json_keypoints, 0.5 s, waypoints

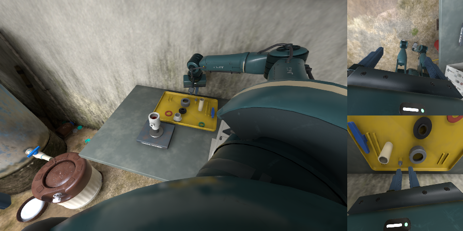R 443 -573 890, 15 -28 -95, 74 67 -8, 19. L 313 163 1096, 0 0 -100, 0 -100 0, 110. Base. Head -45 46. Camera 86 -57 1340, 49 -49 -72, -71 -71 0
{"right": {"points": [424.8, -540.1, 1003.6, 428.7, -586.2, 891.2, 457.2, -560.3, 888.2]}, "left": {"points": [312.6, 162.8, 1216.4, 312.7, 97.5, 1096.5, 312.6, 227.5, 1096.3]}, "base": [0.0, 0.0, 0.000], "head": [-0.784, 0.804]}

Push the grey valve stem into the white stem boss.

{"right": {"points": [420.4, -567.2, 956.0, 423.2, -613.0, 843.4, 456.8, -593.9, 843.1]}, "left": {"points": [312.8, 162.7, 1216.3, 312.8, 97.5, 1096.4, 312.8, 227.5, 1096.3]}, "base": [-0.1, 0.1, 0.000]}
